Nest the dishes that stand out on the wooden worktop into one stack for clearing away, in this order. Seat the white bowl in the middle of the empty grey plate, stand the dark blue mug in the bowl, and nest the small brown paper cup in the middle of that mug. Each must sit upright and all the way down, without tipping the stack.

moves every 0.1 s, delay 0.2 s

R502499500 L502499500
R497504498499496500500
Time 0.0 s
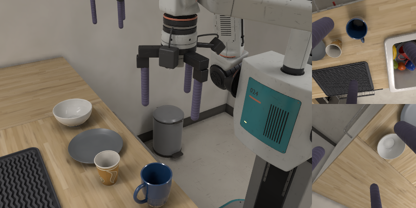C531 R461570509500600500553500415116e552523475 L511580382500600500553500415116e604532355

R488513496498490500500
R482520494497486499500
R479523493496484499460
R478524493496483499460
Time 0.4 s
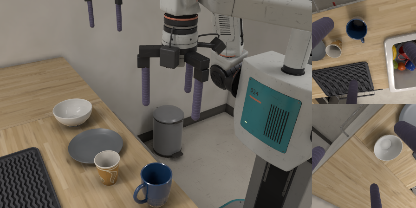C531 R457574508501600498561498421116e550523477 L511580382500600500553500415116e604532355

R479524493496483499460
R480523493496483500460
R480523493496483500477
R479523493496483500500
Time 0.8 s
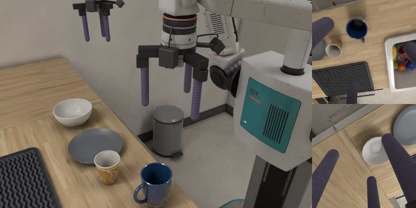C531 R447585505505600492579492439070e541524484 L511580382500600500553500415116e604532355

R479524492496482499500
R479524493496482499500
R479524493496483500500e472515519
R480523493496483500500e472516527
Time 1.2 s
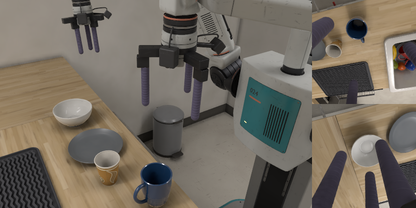C531 R437596502509599488592487464052e530528492 L511580382500600500553500415116e604532355

R480523493496483499500e471519528
R480523494496483500500e469523524
R479524494496483500500e469527519
R479523493496483500500
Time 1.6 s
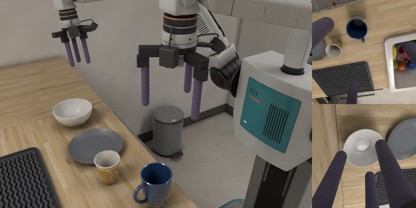C531 R427607499515598485598484490052e518535502 L511580383500600500553500415116e604532355

R479523493496483499500
R480524493496483499500
R480524493496484500500
R481522494496484500500
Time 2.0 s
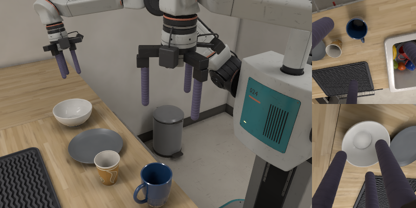C531 R417618497521597484597482518052e504547507 L511580382500600500553500415116e604532355

R482521494496484499500
R483519494496486499500e473547493
R486516495497488500500e476545495
R489514497498490500500
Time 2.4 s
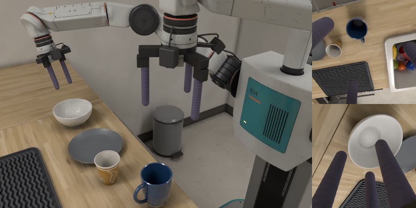C531 R408629494527595484589482542052e491563504 L511580382500600500553500415116e605532355

R494509498498493500500
R499503498
hold
hold
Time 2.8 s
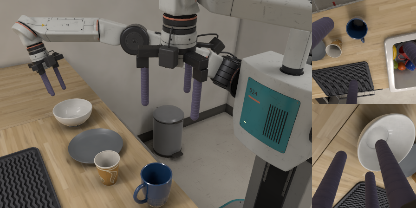C531 R402634493529594485582483554052e483581502 L510580382500600500553500415116e605532355

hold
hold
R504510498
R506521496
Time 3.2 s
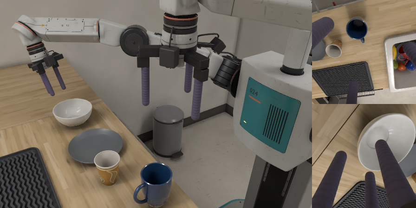C531 R402634493529594484583484554052e483582501 L511580382500600500553500415116e605532355

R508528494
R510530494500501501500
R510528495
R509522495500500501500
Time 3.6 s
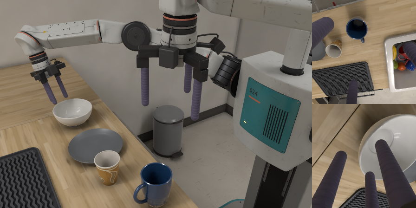C531 R404644491529594485582483554052e484578503 L511580382500600500553500415116e605532355

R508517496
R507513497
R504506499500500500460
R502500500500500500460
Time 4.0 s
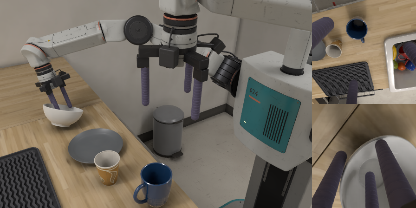C531 R407654489528595485583484554052e486575507 L511580382500600500553500415116e604532355

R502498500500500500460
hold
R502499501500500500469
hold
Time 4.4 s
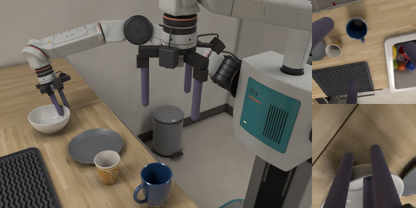C531 R407655489528595484583484553023e486575507 L511580382500600500553500415116e605532355

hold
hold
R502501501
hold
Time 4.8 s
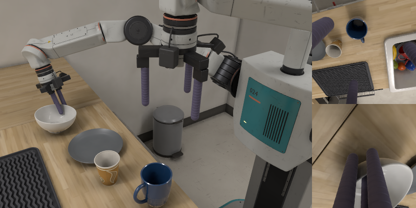C531 R407654489529594483583484553017e486575508 L511580382500600500553500415116e604532355

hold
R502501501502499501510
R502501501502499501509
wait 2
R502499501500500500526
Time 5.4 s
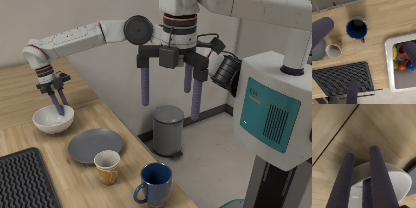C531 R407655489529595484583484554027e486575508 L511580382500600500553500415116e604532355

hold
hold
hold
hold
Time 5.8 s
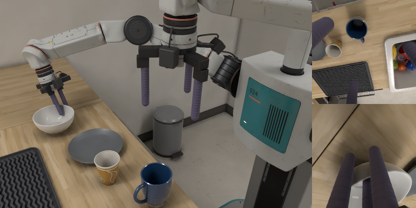C531 R407655489529594484583484554032e486575508 L511580382500600500553500415116e604532355

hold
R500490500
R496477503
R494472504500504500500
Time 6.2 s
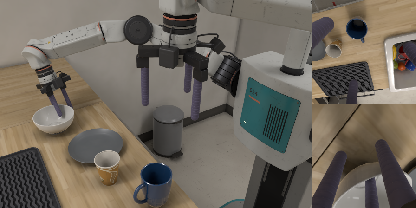C531 R407655489529595484583484554052e486575508 L511580382500600500553500415116e605532355

R494476502500510500500
R495483501501514500500
R496488501501517501500
R497490501500519501500
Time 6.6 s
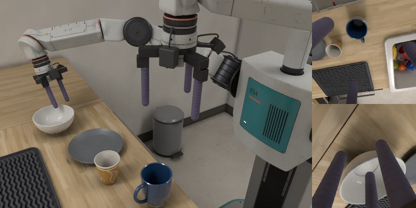C531 R404645491527595482586484548052e485576506 L511580382500600500553500415116e605532355

R497490500500519500500
R496490500500519500500
R496491500500519501500
R496491501500518501500
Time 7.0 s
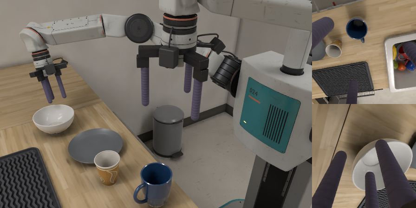C531 R401641491521595476596484522052e487573509 L511580383500600500553500415116e605532355

R496491501500518500500
R497493500500514500500
R499496500500507501500
R501498499
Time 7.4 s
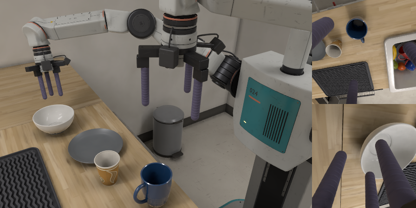C531 R399637491514595471598484494052e489570512 L511580382500600500553500415116e605532355

hold
hold
hold
hold
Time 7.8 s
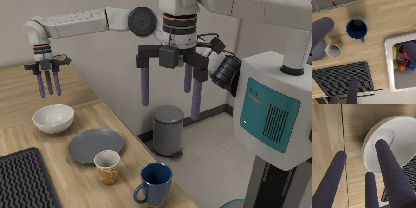C531 R398637491511595471598485488052e490569513 L511580382500600500553500415116e605532355

R504497499
R505497499
hold
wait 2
R502501499
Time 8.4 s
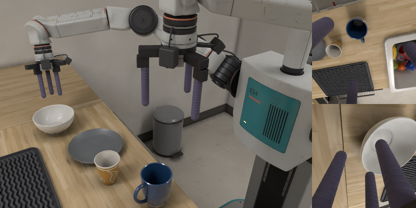C531 R399637491511595471598485488052e490568513 L511580382500600500553500415116e605532355

R501512494500500499500
R501524488499500499500e492516501
R503531487e494515507
R505531489
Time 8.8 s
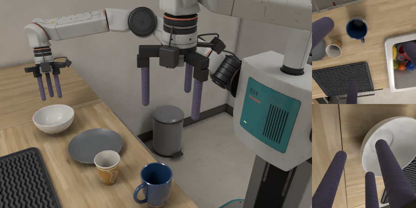C531 R398641489512595471598484488052e489569513 L511580382500600500553500415116e604532355

R505525491
R504515494
R504506497
R503501499
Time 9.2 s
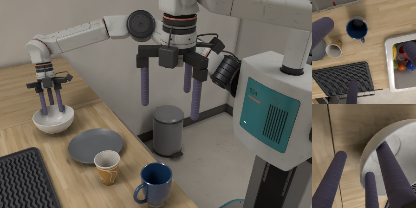C531 R399653485513595470598483488052e488573515 L511580383500600500553500415116e604532355

hold
R501499500500500500460
R501498500500500500460
R502498500500500500460
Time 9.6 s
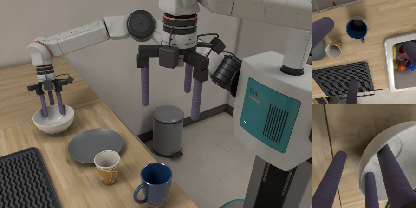C531 R400655484512595470598483488052e488573516 L511580382500600500553500415116e605532355

R502498500500500500460
R502498500500500500478
hold
hold
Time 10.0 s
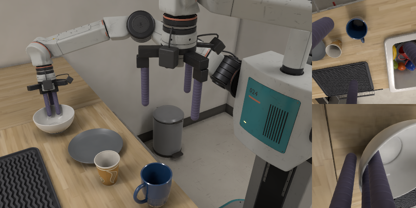C531 R399655485513595470598483488022e488574516 L511580382500600500553500415116e605532355

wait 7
R503485500
R506473498
R515469489499497500500
R525474481500493500500
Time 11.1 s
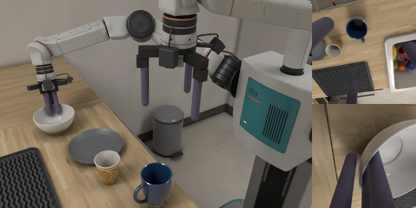C531 R399653485512595470598483488022e488573516 L510580382500600500553500415116e605532355

R531483476500492500500
R534492474499492500500
R534497473499492499500
R534498473499492499500e508487497
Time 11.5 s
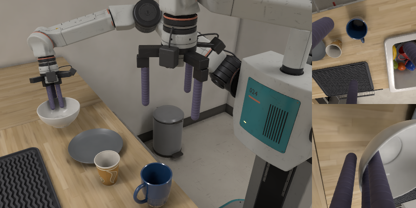C531 R408643478514595472599484496022e494563517 L511580382500600500553500415116e605532355

R535497473499492499500e509486496
R535496473499492499500
R535496473499492499500
R534497474499492499500
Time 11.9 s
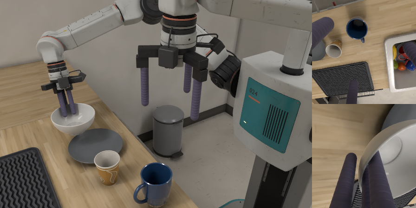C531 R423643466517595474598484508022e500555518 L510580382500600500553500415116e604532355

R529497478499493499500
R522497483499495499500
R513497491
R505498497500499500500
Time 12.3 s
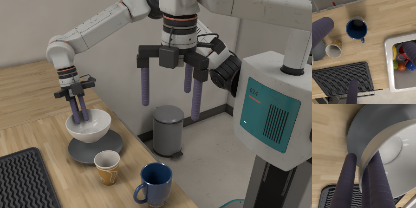C531 R436643454521595476597484519022e504550518 L511580382500600500553500415116e604532355

hold
R501498500499500499500
hold
hold
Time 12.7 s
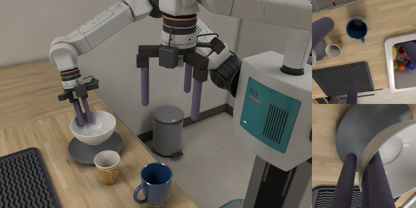C531 R439643452521595477596484522022e505549517 L511580382500600500553500415116e604532355

hold
hold
R502507499
R502517499
R502520499
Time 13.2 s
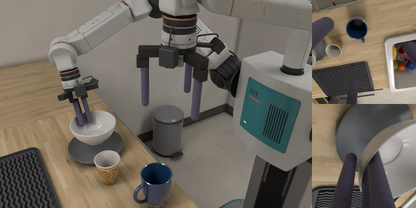C531 R439643452522595476596483522022e504550517 L511580382500600500553500415116e604532355

R502516499
R503511500
R503506500
R502502499
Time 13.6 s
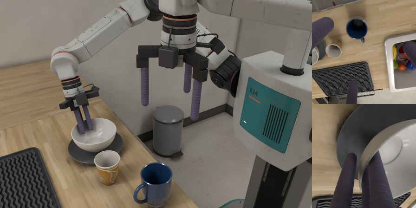C531 R439651452522595476596483522022e502553517 L510580382500600500553500415116e604532355

hold
hold
hold
R501500500500500500514
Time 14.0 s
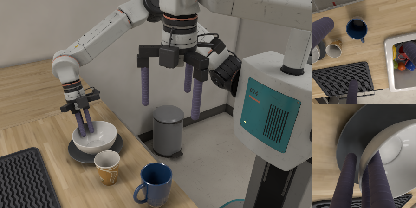C531 R439653452522595476596483522022e501553517 L511580382500600500553500415116e604532355

hold
hold
hold
R500493501e501498496
R498484504
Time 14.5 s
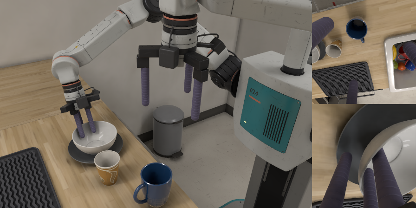C531 R439654452522595476596483522036e501554517 L511580382500600500553500415116e604532355

R496473506
R494464508
R494464509500500500517
R496472507
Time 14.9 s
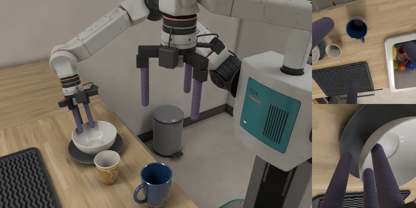C531 R438647453522595476596483522036e503552517 L511580382500600500553500415116e604532355

R498483504
hold
R501497499
hold
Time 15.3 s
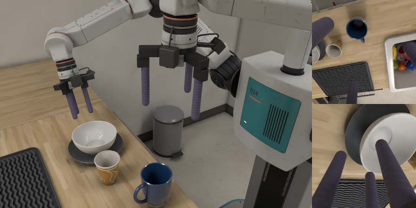C531 R435636456522594476596484522053e505549518 L511580383500600500553500415116e604532355

R502499500
hold
hold
hold
hold
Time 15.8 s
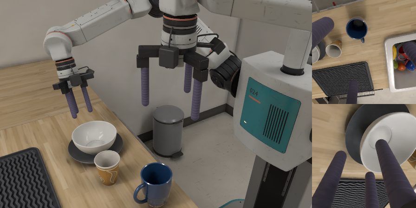C531 R435635456522594476596483522053e505549518 L511580382500600500553500415116e604532355

hold
R501499499
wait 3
R512497490501498502500 L510499493
R523496478502495503500 L520499485
R533493468503493504500e511485485 L530499477
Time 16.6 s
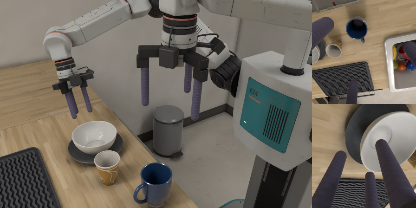C531 R435635456522594476596483522053e505549518 L511580382500600500553500415116e604532355

R537493464503492504540e513483481 L534499473e528505478
R538493463503492505540 L536500472e529506478
R537495463502492505540 L535500472e530507481
R538494463502492504540e508491484 L534499473e528512477
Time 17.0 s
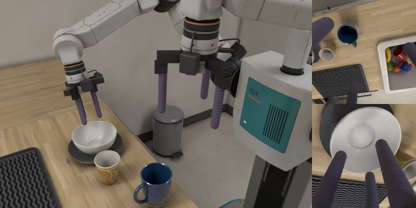C531 R447634444519596481594487531053e510543513 L521580373500600500553500415116e616533348

R538494463503492504530e504495486 L533499475e525517474
R537494463503492504500e506493481 L527499479e519514480
R537494463502492504500e509492476 L519499485e512511486
R537494463502492504500e504496479 L510499493
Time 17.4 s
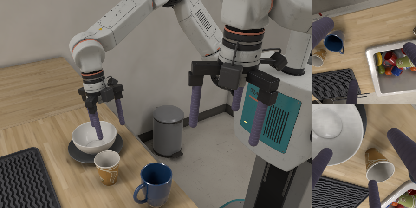C531 R463631427514598488591492542102e515537506 L536580361499600500553500415116e630538337

R537494464502492504500e503498478 L504500499
R536496464502492504500
R537497464502492504500
R538497463502492504500
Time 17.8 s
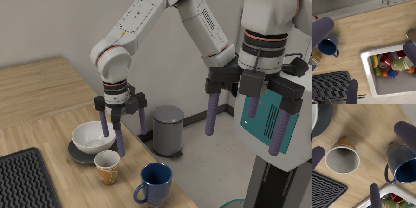C531 R479629410508599494585496552116e519534496 L541580357500600500553500415116e634541333

R536497464502492504500
R530498470502493504500
R523499478501495503500
R512499489500497501500
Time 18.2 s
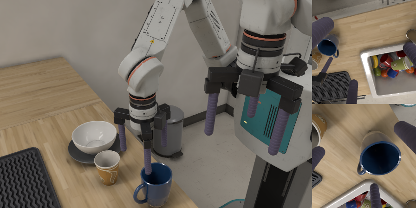C531 R495628393502600499578499562116e525532482 L541580357500600500553500415116e633541333

R504499498
hold
hold
hold
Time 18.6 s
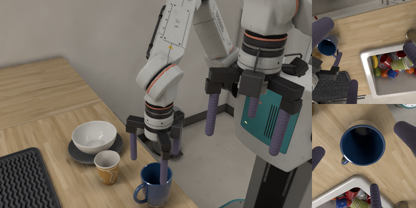C531 R502628386499600501575500566116e528532475 L541580357500600500553500415116e633541333

hold
R500499502 L502498501
R499499503 L502498502
hold
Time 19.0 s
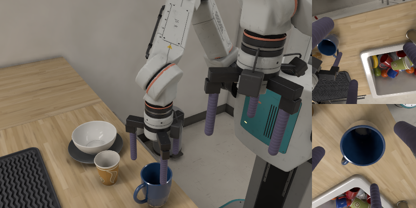C531 R501628386500600500575500566116e528532476 L541580357500600500553500415116e633541333

hold
hold
R500512501e498503494
R500525501e494505491
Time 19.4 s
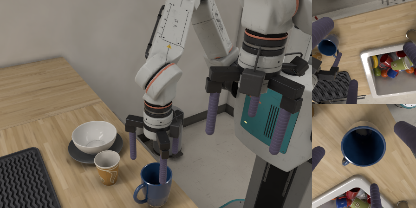C531 R501628387500600500575500566116e527532476 L542580357500600500553500415116e634541333

R500530501e491507490
R500528501e491508491
R500522501e493507493
R500514501e495505495 L501498502
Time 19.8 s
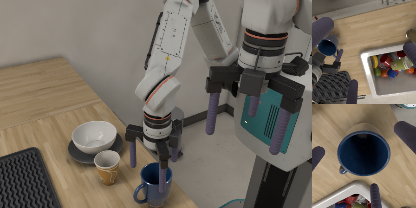C531 R501637387500600500575500566116e526533473 L542580357500600500553500415116e634541333

R501507502e497503497
hold
hold
R500499501500501500460
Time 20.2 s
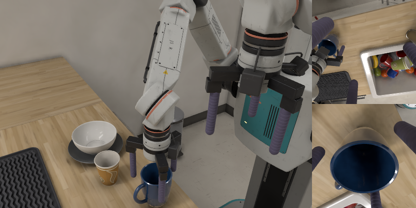C531 R501645387500600500575500566116e524535471 L542580357500600500553500415116e634541333

R500499501500500500460
R501499501499500500460
R501499502499500500460
R500499502500500500460
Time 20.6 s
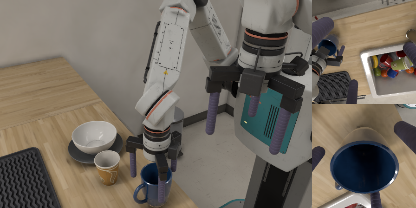C531 R501645387500600500575500566111e524535471 L542580357500600500553500415116e634541333

R500499501500500500490
R500499501500500500490
R500499501500500500490
hold
